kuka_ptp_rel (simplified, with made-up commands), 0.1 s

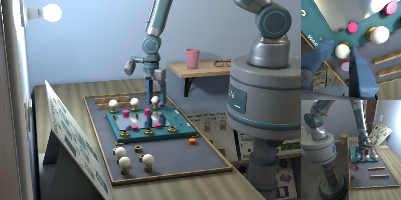R joints 24 48 117 0 15 110, 457 -192 64, 0 0 -100, 72 -70 0, 45. Torso joints 356. Base. Camera 949 1399 663, -28 -90 -34, -96 29 1

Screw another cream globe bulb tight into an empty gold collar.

PTP_REL {A1 -0.57, A2 -0.03, A3 -0.04, A4 -0.30, A5 0.16, A6 -10.69}
